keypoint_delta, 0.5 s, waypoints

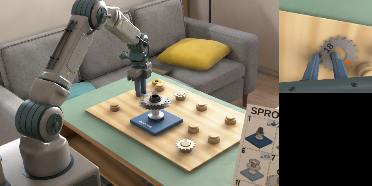R -45 827 1681, 0 100 1, 58 -1 82, 24. Base. Camera 850, -3 44 90, 100 6 0

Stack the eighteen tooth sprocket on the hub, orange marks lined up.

R502491501470500460527500541 B500500500
